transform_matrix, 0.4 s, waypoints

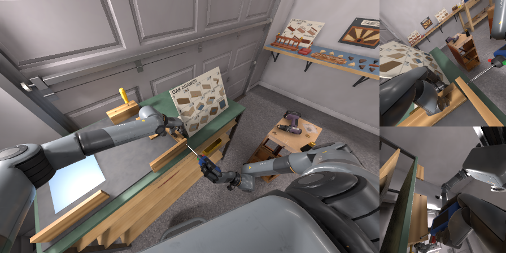R 350 -192 37, 90 42 8, -40 74 55, 36, tips 12 19 122, 26 69 125, 6 75 125, -14 64 120. L 554 -109 77, -4 -5 -100, -34 94 -4, 11, tips 17 -33 123, 25 -61 124, 6 -60 124, -14 -59 121. Base. Camera 123 -27 634, 62 -22 -75, -33 -94 0
right matrix: -0.167 -0.396 0.903 0.350 0.526 0.739 0.422 -0.192 -0.834 0.545 0.085 0.037; gripper: 0.036; thumb: 0.012 0.019 0.122; index: 0.026 0.069 0.125; middle: 0.006 0.075 0.125; ring: -0.014 0.064 0.120
left matrix: -0.939 -0.342 -0.039 0.554 -0.340 0.939 -0.054 -0.109 0.055 -0.037 -0.998 0.077; gripper: 0.011; thumb: 0.017 -0.033 0.123; index: 0.025 -0.061 0.124; middle: 0.006 -0.060 0.124; ring: -0.014 -0.059 0.121
base: 0.000 0.000 0.000

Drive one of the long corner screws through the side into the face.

right matrix: -0.169 -0.390 0.905 0.355 0.525 0.741 0.418 -0.191 -0.834 0.546 0.080 0.038; gripper: 0.020; thumb: 0.019 0.064 0.104; index: 0.024 0.043 0.115; middle: 0.006 0.058 0.119; ring: -0.014 0.061 0.119
left matrix: -0.937 -0.347 -0.044 0.553 -0.345 0.937 -0.052 -0.108 0.059 -0.034 -0.998 0.073; gripper: 0.000; thumb: 0.024 -0.075 0.100; index: 0.023 -0.035 0.112; middle: 0.006 -0.043 0.115; ring: -0.013 -0.049 0.118
